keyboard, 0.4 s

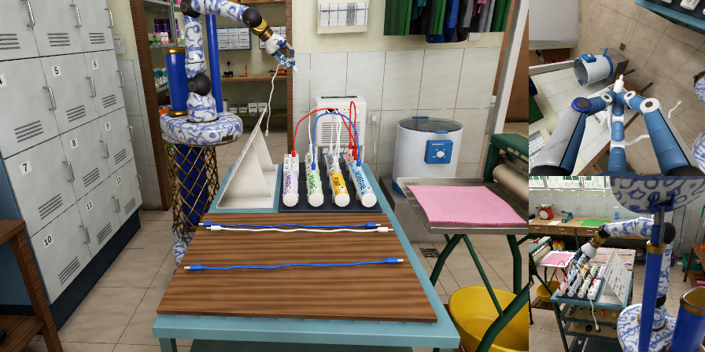R 109 131 1632, 63 75 21, -77 57 27, 0, tips 0 -8 148, 5 3 146, -8 7 148. Base. Camera 1345, -1 37 93, 100 4 0

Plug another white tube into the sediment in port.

> x1 B 1 15 -2.6
